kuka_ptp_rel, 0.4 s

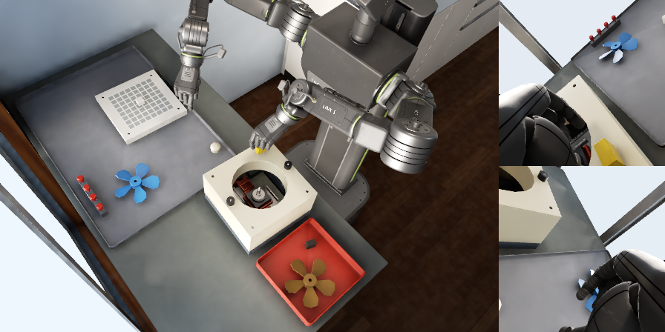R joints 116 75 -105 122 91 -60 16, 465 -249 199, 0 0 -100, 84 53 0, 19, tips 13 17 104, 13 61 105, 5 36 62, -8 34 56, -18 33 50. L joints 122 25 -106 130 72 -69 103, 406 -14 192, -2 -10 -100, -99 17 0, 31, tips 13 -9 105, 12 -70 105, 5 -37 62, -8 -34 55, -18 -33 50. Torso joints 626. Base. Camera 920 417 1138, -39 -36 -85, -73 68 5

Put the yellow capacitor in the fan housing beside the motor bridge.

R: PTP_REL {A1 -0.45, A2 3.79, A3 1.25, A4 -4.80, A5 -4.20, A6 -3.17, A7 3.91}
R: GRIP(18.8)
L: PTP_REL {A1 -0.31, A2 -0.31, A3 -0.18, A4 0.21, A5 -0.58, A6 -0.13, A7 0.62}
L: GRIP(31.9)
